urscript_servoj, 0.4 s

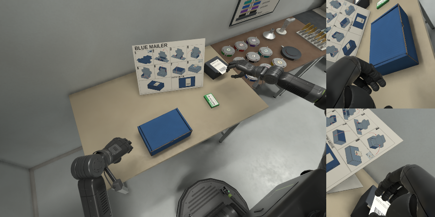R joints 67 73 -66 91 73 -21 7, 617 -415 151, 48 7 -88, 85 24 48, 28, tips 15 25 124, 21 68 125, 4 69 125, -12 69 121, -27 71 109. L joints 56 54 -26 91 90 -89 -51, 513 323 167, 13 5 -99, -31 95 0, 34, tips 15 -22 124, 21 -71 125, 4 -71 126, -12 -72 121, -28 -74 109. Torso joints 227. Base. Camera 265 290 885, 42 -28 -86, -54 -84 1
servoj([1.1704, 1.2748, -1.1494, 1.5807, 1.2687, -0.3666, 0.1141]) # right
rq_move(180) # right
set_thumb([0.015, 0.025, 0.124]) # right
set_index([0.021, 0.068, 0.125]) # right
set_middle([0.004, 0.069, 0.125]) # right
set_ring([-0.012, 0.069, 0.121]) # right
set_little([-0.027, 0.071, 0.109]) # right
servoj([0.9827, 0.9467, -0.4577, 1.5836, 1.5794, -1.5509, -0.8881]) # left
rq_move(164) # left
set_thumb([0.015, -0.022, 0.124]) # left
set_index([0.021, -0.071, 0.125]) # left
set_middle([0.004, -0.071, 0.126]) # left
set_ring([-0.012, -0.072, 0.121]) # left
set_little([-0.028, -0.074, 0.109]) # left
set_torso([0.227])
set_base([0.000, 0.000, 0.0000])

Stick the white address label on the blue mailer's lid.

servoj([1.0205, 1.2827, -1.0355, 1.4835, 0.9871, -0.2231, 0.4400]) # right
rq_move(179) # right
set_thumb([0.014, 0.025, 0.124]) # right
set_index([0.021, 0.069, 0.125]) # right
set_ring([-0.012, 0.068, 0.121]) # right
set_little([-0.028, 0.071, 0.109]) # right
set_middle([0.004, -0.072, 0.126]) # left
set_ring([-0.012, -0.071, 0.122]) # left
